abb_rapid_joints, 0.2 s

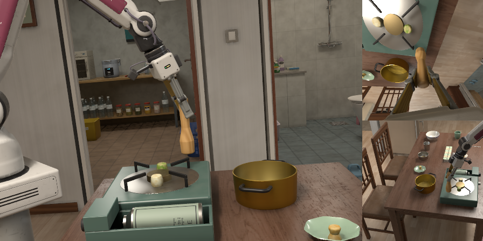R joints 23 17 113 0 28 0, 512 -212 977, 34 -15 -93, 39 92 0, 26. Camera -267 -1087 1174, 64 74 -19, 74 -67 -9
MoveAbsJ [23.3,16.8,113.3,-0.1,27.9,-0.1], vmax, fine, tool0;
g_MoveTo 26.0;

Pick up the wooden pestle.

MoveAbsJ [26.5,9.9,120.1,-0.7,28.0,1.3], vmax, fine, tool0;
g_MoveTo 0.4;
